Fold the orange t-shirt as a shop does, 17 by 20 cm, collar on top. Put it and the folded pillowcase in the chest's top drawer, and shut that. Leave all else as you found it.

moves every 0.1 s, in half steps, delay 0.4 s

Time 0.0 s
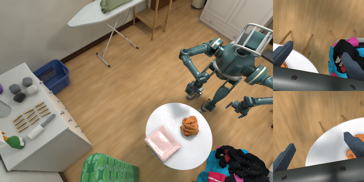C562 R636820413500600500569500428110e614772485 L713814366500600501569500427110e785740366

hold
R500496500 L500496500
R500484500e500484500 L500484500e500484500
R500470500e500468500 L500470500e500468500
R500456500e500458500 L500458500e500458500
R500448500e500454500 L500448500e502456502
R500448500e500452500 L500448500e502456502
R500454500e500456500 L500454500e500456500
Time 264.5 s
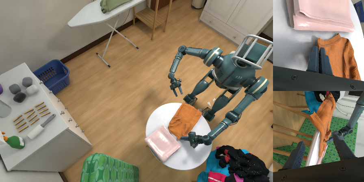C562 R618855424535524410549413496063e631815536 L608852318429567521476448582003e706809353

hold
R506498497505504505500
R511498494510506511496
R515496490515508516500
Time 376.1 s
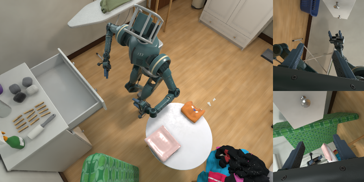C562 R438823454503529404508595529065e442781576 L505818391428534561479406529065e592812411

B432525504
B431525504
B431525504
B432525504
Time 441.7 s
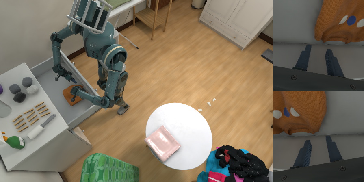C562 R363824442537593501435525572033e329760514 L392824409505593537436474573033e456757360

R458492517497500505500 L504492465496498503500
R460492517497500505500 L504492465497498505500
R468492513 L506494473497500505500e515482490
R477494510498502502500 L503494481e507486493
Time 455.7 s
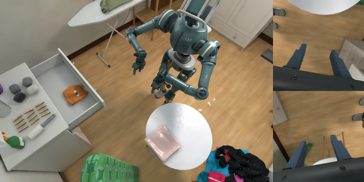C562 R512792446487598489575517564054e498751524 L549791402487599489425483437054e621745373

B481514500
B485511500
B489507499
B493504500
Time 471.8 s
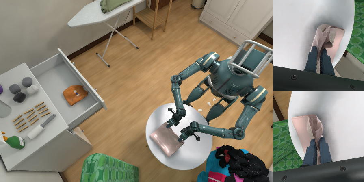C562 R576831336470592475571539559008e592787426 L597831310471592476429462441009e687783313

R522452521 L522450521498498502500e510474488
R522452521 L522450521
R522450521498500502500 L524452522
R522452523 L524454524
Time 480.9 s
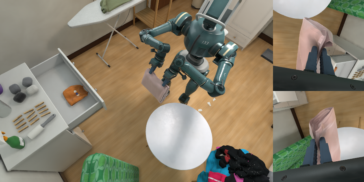C562 R533746415468591472568542560008e523728492 L555746390468591472432458440008e634721368

B501492500
hold
B500498500
B501498500
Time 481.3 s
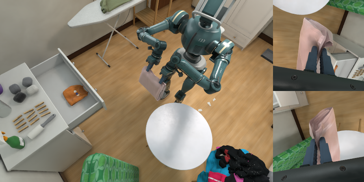C562 R529746420468591472568542560008e518728498 L551746395468591472432458440008e629721374

B503496501
B505494501
B507492500
B509490500
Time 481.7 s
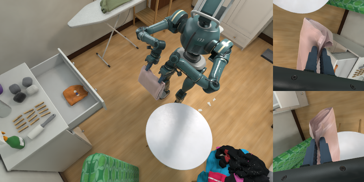C562 R527746421468591472568542560008e516728499 L549746396468591472432458440008e627721375

B510487500
B511485501
B513484500
B515482500
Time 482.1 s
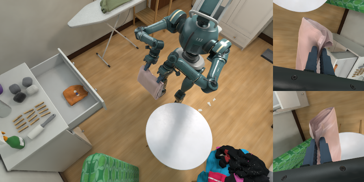C562 R524745422468591472568542560008e514728499 L546746396468591472432457440008e625721375

B517480501
B518478501
B519477501
B520475501
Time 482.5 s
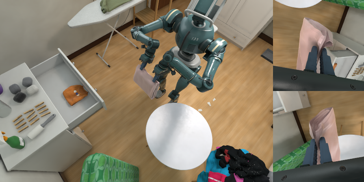C562 R516745423468591472568542560008e506728501 L538746398468590472432457440008e617721377

B522473501
B523471501
B524470501
B525469501
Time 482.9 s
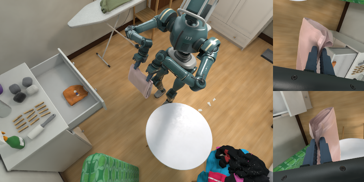C562 R504745425468591472568542560008e494728502 L526746399468591472432457440008e606721379

B527467501
B528466501
B529465501
B529464501
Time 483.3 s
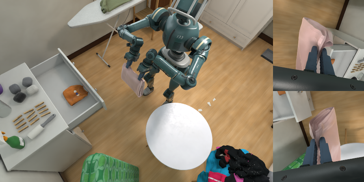C562 R489746427469591472568542560008e479728504 L511746402468591472433458440008e591721381

B530462501
B531462501
B532461501
B532460501
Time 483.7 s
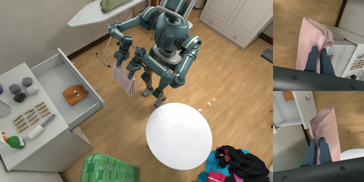C562 R470746429469591472567542561008e461728507 L492746404468591472433458439008e573721384

B533459501
B533459501
B534459501
B534459501
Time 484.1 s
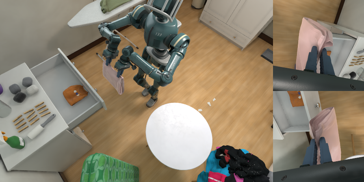C562 R452746432469591472567542561008e440728509 L474746407469591471433458439008e553721387

B534459501
B534459502
B534458502
B534458501
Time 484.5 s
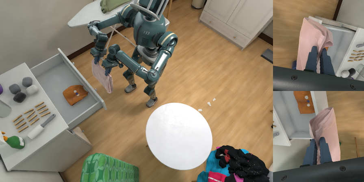C562 R430746435469591471567542561008e418728513 L453746410469591471433458439008e531721390

B533458501
B533459501
B533460501
B533460501
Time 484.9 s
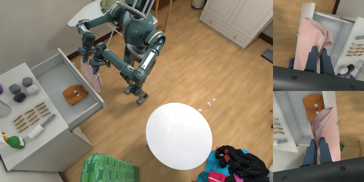C562 R405746438469591471567542561008e395728515 L428746413469591471433458439008e509721394

B532461501
B531462501
B530462501
B530463502
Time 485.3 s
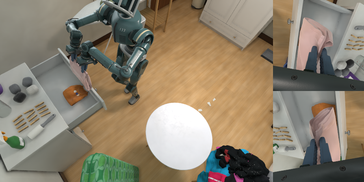C562 R383745441469591471567542561008e373728518 L406746416469591471434457439008e487721397

B529464502
B528466501
B527467501
B526468501
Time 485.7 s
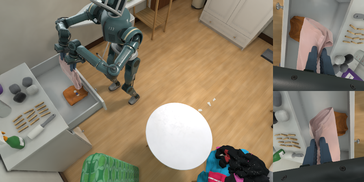C562 R363745444469591471566542562008e352728521 L385746419469591471434458438008e466721400

B525469501
B524471500
B523472501
B521474501
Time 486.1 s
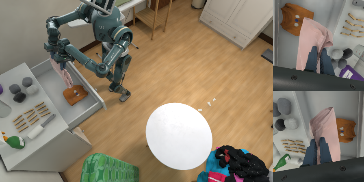C562 R344745446469591471566542562008e333728523 L367746421469591471434458438008e448721402

B520476501
B518478500
B517479500
B515481501
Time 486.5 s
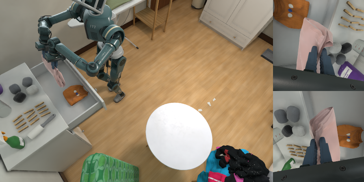C562 R329746447469591471566542562008e317728525 L352746423469591471434458438008e432721404

B514483501
B512485501
B511487500
B509489500
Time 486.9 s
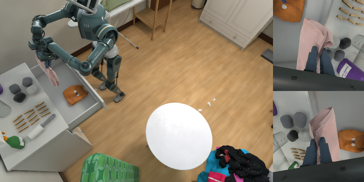C562 R317746449469591471566542562008e305728526 L340746424469591471434458438008e420721406

B507491500
B506493500
B504495500
B502497500
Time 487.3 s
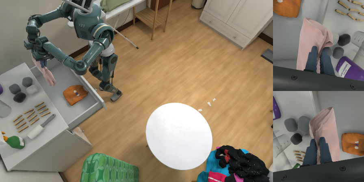C562 R310746450469591471566542562008e296728527 L333746425469591471434458438008e411721407

hold
hold
hold
hold
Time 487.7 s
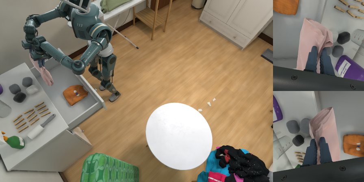C562 R306746450469591471566542562008e292728527 L328746425469591471434458438008e407721407

hold
hold
hold
hold
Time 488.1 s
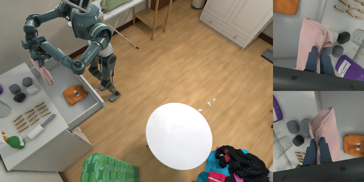C562 R306745450469591471566542562008e292728527 L329746426469591471434457438008e407721408

hold
R489504506 L488504504
R477510510 L475508508
R460516517500502500500 L460514515500502500500
R451520520 L450520518
R447520523500502500500 L446522519500504500500
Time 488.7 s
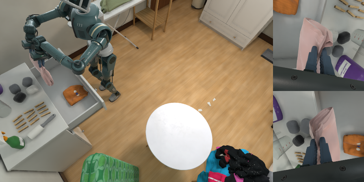C562 R306746450469591471566542562008e292728527 L328746426469591471434458438008e407721408

R449522521500502502500 L446522517
R459532511 L459532509498502502500
R472546501 L471544499
R481554493498500502500 L482552491
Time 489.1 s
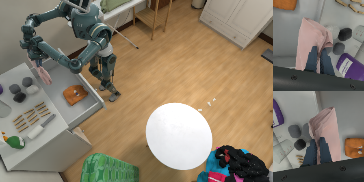C562 R300748453469591471566542562008e290730533 L322748428469591471434458438008e401722411

R484556490 L486556488498500502500
R486558490498500502500 L488558488
R488558490498500502500 L488560488
R490558489498500502500 L490560489498500502500
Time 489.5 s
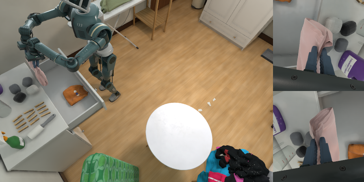C562 R290756456469591472567542561008e288733539 L312756430468590471433457439008e395725415

R490560491498500502500 L493560493496500503500
R493560493498500502500 L493560493
R493560493498500502500 L493558493498500502500
R493560493498500502500 L493560493498500502500
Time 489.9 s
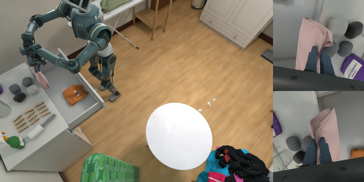C562 R287768453468590470567544560008e289739541 L309768428468590471433456439008e395731416

R493558493 L493558493496500503500
R493546495498498502500 L495546495
R495534497498498502500 L495532497
R498516498498500502500 L497516496
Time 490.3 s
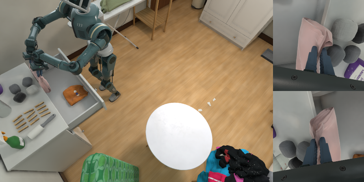C562 R285781452466589470566545560008e291745542 L307781426466589470434455440008e395737417

R500506500
hold
hold
L500500500
